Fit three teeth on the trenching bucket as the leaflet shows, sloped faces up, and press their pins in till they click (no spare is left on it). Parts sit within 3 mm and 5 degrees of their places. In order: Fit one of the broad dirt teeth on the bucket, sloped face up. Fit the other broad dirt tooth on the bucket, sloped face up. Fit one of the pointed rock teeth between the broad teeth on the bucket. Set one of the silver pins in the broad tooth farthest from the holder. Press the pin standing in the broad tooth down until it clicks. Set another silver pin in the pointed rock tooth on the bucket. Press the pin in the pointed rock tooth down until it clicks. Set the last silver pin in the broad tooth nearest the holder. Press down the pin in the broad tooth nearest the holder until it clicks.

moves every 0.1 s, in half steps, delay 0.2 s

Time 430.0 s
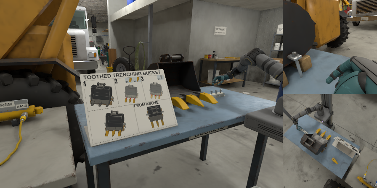C516 R644574563444562446431501572018t513518604i513561605m505536563e669521502

R500502500
R500500500500500500500
hold
R498500499
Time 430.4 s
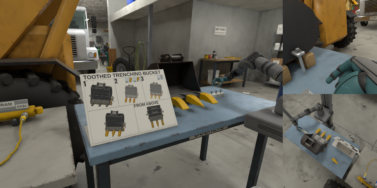C516 R644576563445561443428500569018t513518604i513561605m505536563e670523503

R484510488
R470522475
R462530467e462494481
R462530467
R467528472
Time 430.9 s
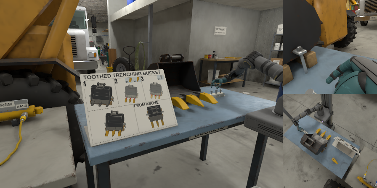C516 R639579560445561443428500569018t513518604i513561605m505536563e666522501

R473522476
R484512486
R492504494
hold
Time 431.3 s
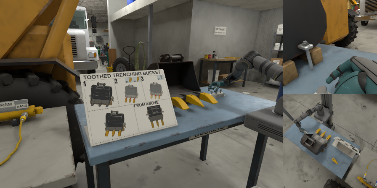C516 R634584555445561443428500569018t513518604i513561605m505536563e661521498

hold
R502500499t500502500i500497500
R502502499t500504500i500495500
Ri500495500
Rt500504500i500494500
Rt500503500i500494500
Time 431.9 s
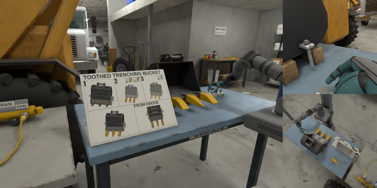C516 R634584555445561443428500569014t513521604i513558606m505536563e661521498

Rt499503500i500494500
Rt499503500i500494500
Rt499499500i500497499
Rt500505499i501493498m500500499
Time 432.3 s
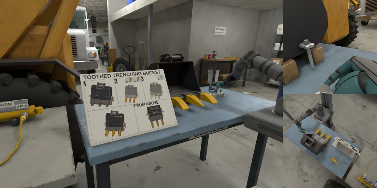C516 R634584555445561443428500569008t513524604i513552606m505536563e661521498

Rt501512496i502488495m500500497
Rt502517494i503485494
R500494500t502516495m500500497
R500468500t502516495m500500497
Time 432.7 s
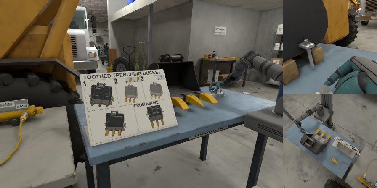C516 R634584555445561443428500569006t513524604i513549605m505537561e661521498

R497438497500502500500
R489422482497506503500m500500497
R477420463493510504500
R465426441488518509500
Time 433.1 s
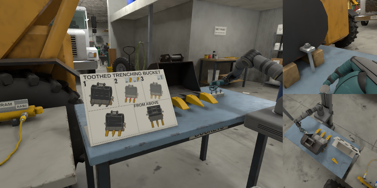C516 R634578555445561444428500570006t513525604i515549605m505537558e661516495

R455430425487524512500m500500498
R447434413485528514500
R444434409486528516500e516416390
R444434408486528518500t503516495m500501498e536420389
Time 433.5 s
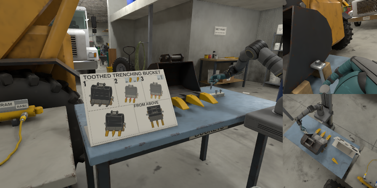C516 R626564544435554447438501578006t513525604i515549605m505537555e660500480

R444436409488528518500
R443440412490528517500
R441448414492528515500
R435464422494532510500
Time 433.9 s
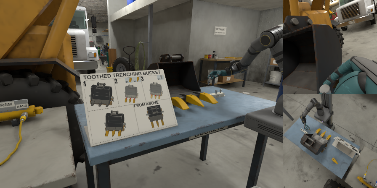C516 R615552527420543457453501588006t513525604i515549605m505538553e670486460

R430480432498534501500
R429498445500536494500
R431508452501534489500
R435514458501532487500
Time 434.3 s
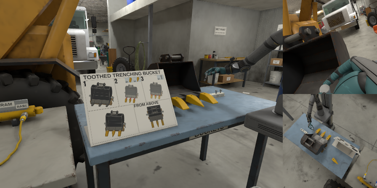C516 R603545514411537474472501596006t513525604i515549605m505538553e689481452

R437514459501532487500
R440514462501530489500
R438512461501532489500
R436514462501534487500t504516495
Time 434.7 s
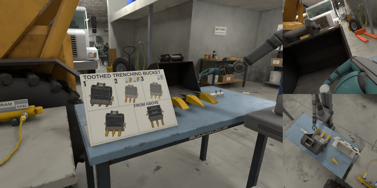C516 R591548506410544492492502600006t513525604i515549605m505538553e686481450

R430514457499536488500
R425518452498540486500
R417520446498542486500
R414522443496544486500
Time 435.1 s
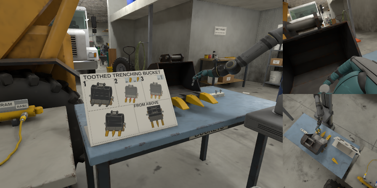C516 R578550499414550511513501599006t515525604i515549605m505538553e674483447

R415522440497544488500
R416522442495542489500
R423526446495538489500
R439536459496530493500
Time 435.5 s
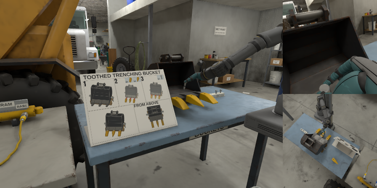C516 R562554489424557532539500592006t516525604i515549605m505538553e654492441

R459536472497520497500
R480524487498510499500
hold
hold
